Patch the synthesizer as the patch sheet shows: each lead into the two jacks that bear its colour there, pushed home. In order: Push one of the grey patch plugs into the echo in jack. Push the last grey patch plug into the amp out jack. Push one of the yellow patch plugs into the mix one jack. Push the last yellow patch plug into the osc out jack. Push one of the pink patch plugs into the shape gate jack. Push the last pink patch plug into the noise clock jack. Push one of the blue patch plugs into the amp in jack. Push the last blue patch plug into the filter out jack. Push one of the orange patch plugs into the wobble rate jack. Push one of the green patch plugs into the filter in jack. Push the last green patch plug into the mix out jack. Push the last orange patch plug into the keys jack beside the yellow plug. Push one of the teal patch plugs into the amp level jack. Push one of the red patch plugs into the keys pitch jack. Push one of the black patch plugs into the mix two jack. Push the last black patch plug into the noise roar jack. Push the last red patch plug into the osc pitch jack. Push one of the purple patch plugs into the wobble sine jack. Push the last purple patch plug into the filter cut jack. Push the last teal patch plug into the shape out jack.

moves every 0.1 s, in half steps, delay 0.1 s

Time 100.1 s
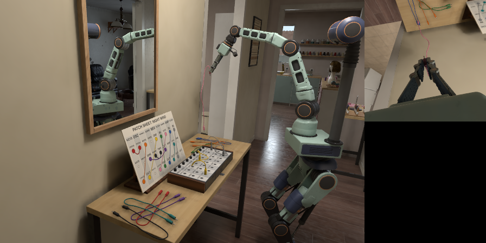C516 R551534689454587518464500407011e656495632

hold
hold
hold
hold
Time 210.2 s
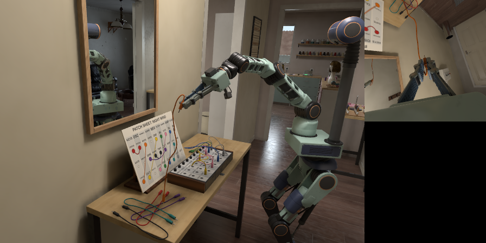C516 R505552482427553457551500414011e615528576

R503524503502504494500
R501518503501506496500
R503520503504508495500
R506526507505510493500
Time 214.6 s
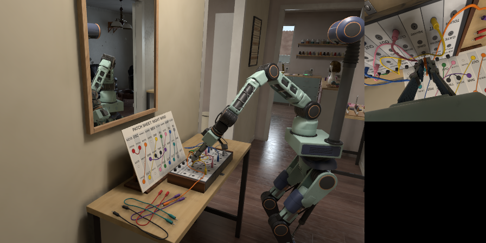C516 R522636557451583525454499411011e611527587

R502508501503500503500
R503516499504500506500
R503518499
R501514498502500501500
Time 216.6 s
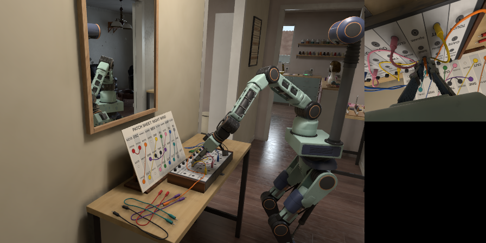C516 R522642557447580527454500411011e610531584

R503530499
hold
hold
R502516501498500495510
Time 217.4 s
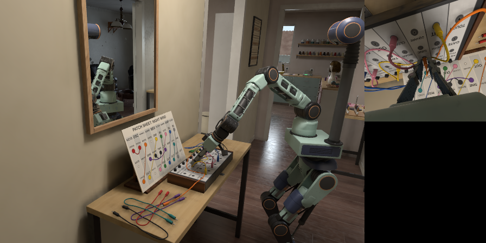C516 R522641557450582526454500411017e610531585

R495488502486500475500
R492492505484500470500
R494496504484500468500
R494496504484500468500
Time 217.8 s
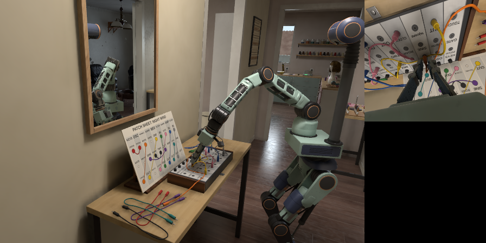C516 R521638558468593517454500411017e605535595

R492496503484500468500
R492496505482500468500
R494496504484500470500
R494496504486500475500
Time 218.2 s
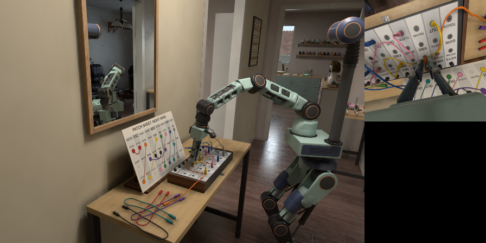C516 R519637558491600505454500411017e598547599

R497500501491500484500
R500500500495500490500
R500500500
hold
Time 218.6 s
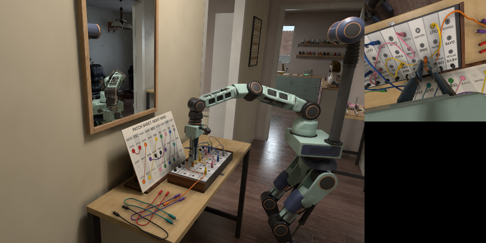C516 R519637558500600500454500411017e596554598

R500500500502500501483
hold
hold
hold
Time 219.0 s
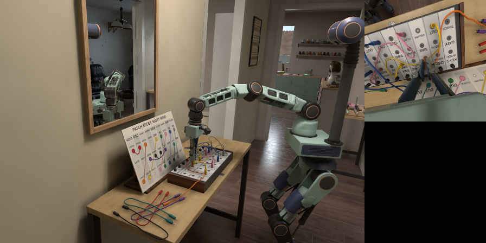C516 R519637558500600501454501411006e596554597

hold
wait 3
R500508500
R500516500
R500522500
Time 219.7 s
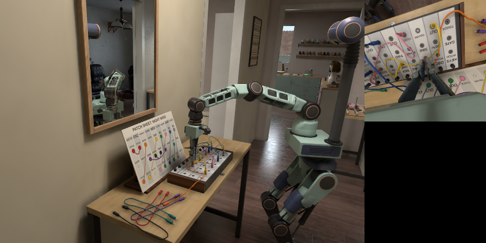C516 R519637558500600501454500411005e596554597

R500528500
R500532500
R502536501
hold
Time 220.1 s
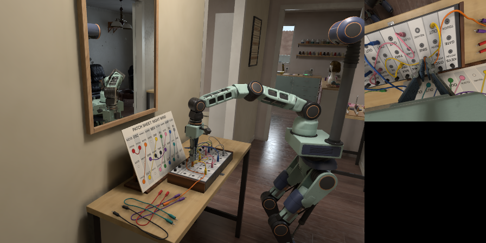C516 R519637558499600501454500411005e596554597

hold
R502520501
R502508501
R504504500
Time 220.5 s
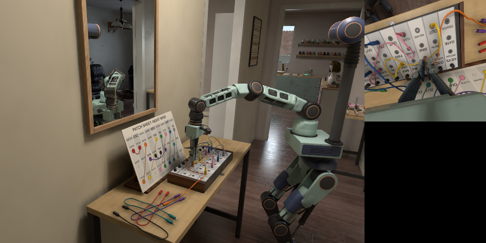C516 R519637558499600501454500411005e596553598

R508502497
hold
R503504497
R501510498
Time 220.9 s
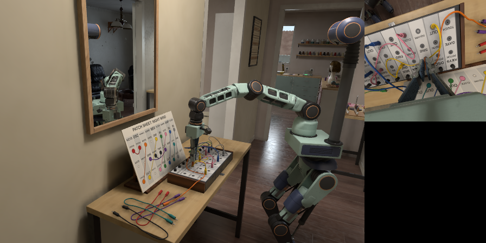C516 R519637558499600501454501411005e597552598

R500516500
R500522500
R500528500
R500532500
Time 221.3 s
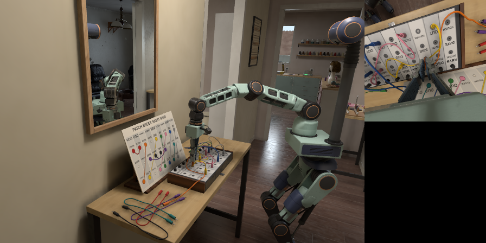C516 R519637558499600501454500411005e596553597

R500536500
hold
hold
R500520500
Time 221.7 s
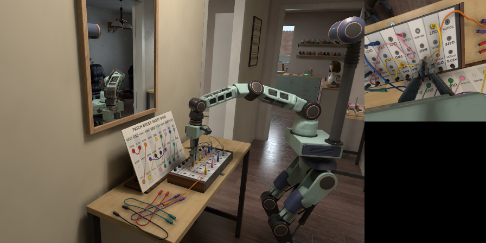C516 R519637558499600501454500411005e596553597

R497506501
R498502506
R497500507
R499500508
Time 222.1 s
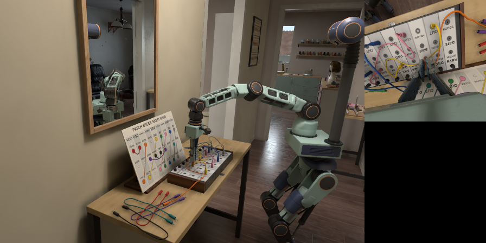C516 R519637558500600500454500411005e596553597

R497502507
R498508506
R498514506
R498520506
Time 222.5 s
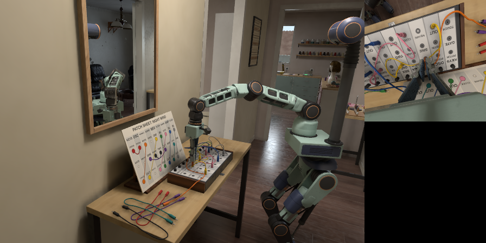C516 R519637558500600500454500411005e596553598

R498526506e496512505
R498530506e493516506
R498534506
R498536506
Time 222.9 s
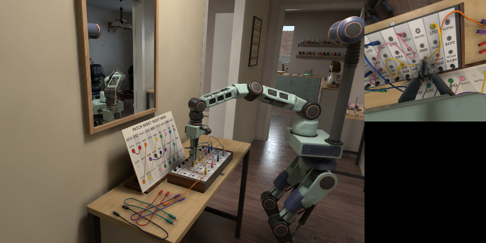C516 R519637558499600500454500411005e596554598

hold
hold
R497520503
R497506501
R496502499
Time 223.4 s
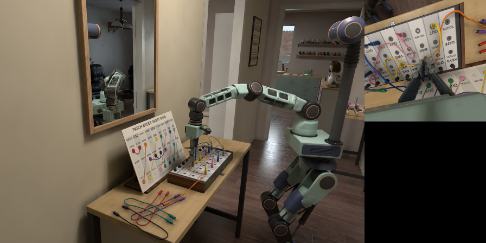C516 R519637558500600500454500411005e596554598

R494502498
R494500498
R494502498
R496508500
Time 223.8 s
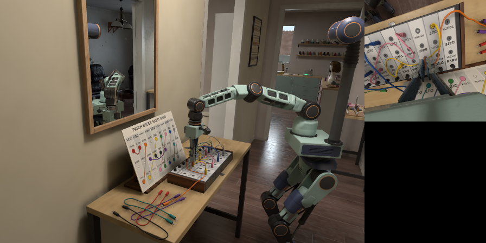C516 R519637558501600501454501411005e596555597

R496514500
R496520500
R496526500
R496532500
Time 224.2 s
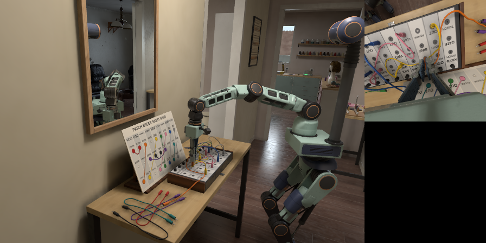C516 R519637558500600501454501411005e596555597

R496534500
R496536500
hold
hold
R497524501
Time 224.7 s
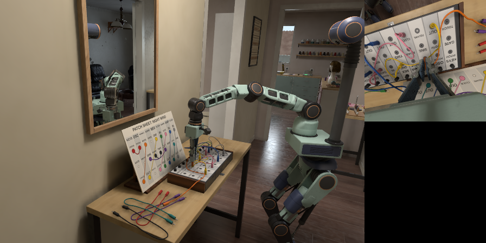C516 R519637558499600501454500411005e596555597

R497510501
R499496502
R501484503
R506474502
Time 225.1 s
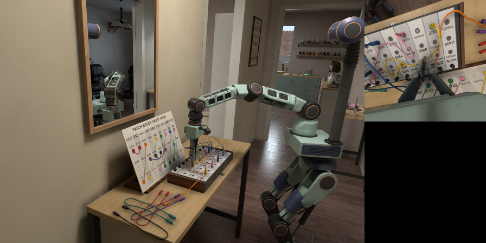C516 R519637558500600501454501411005e596553597

R511474500
R513484499
R509502499
R496508499
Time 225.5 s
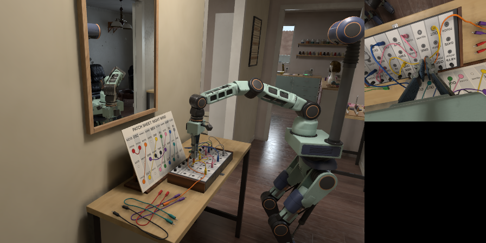C516 R521633558500600501454501411005e597549599

R483504500
R476502501
R478502502
hold
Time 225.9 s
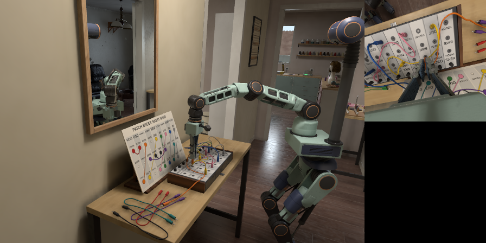C516 R517633559500600501454501411005e596555595

R500500500
R511500500
R515500499
hold
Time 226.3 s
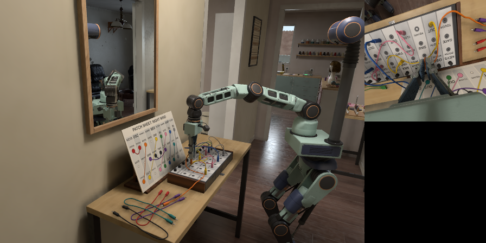C516 R518634558500600501454501411005e597553597

hold
hold
hold
R501500503
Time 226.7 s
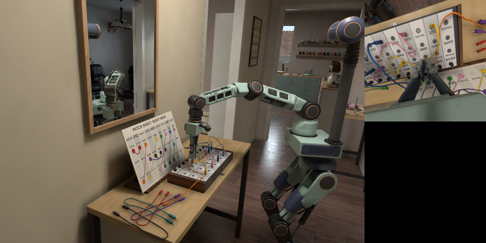C516 R519634558500600501454501411005e597552597

R502502505
R502504505
R501506503
R500510500
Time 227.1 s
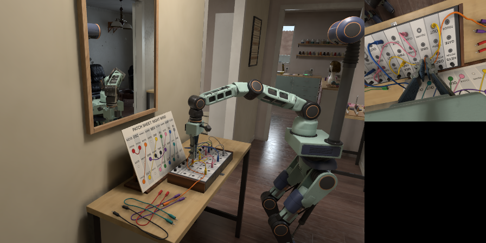C516 R519634559500600501454501411005e597552598

R500514500
hold
hold
R494504498
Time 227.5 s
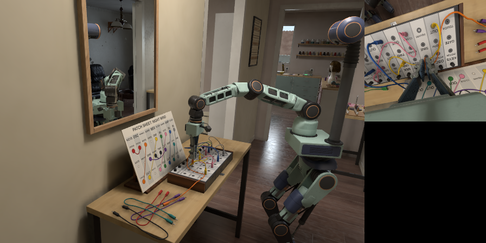C516 R519634559499600501454500411005e597552598

R489496496
R491494496
hold
R500502500
